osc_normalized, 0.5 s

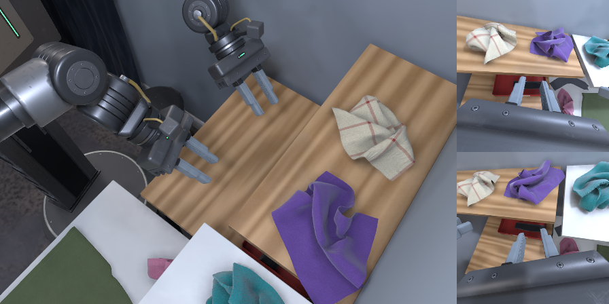R 677 -31 1227, 70 11 -71, 16 -99 0, 32. L 716 144 1226, 73 -29 -61, -37 -93 0, 31. Base. Camera 857 -269 1842, -23 41 -88, 90 44 -3

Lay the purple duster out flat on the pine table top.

[0.364, -0.006, -0.118, 0.000, 0.000, 0.000, 0.48, 0.384, -0.146, -0.131, 0.009, 0.010, -0.008, 0.50, 0.000, 0.000, 0.000]
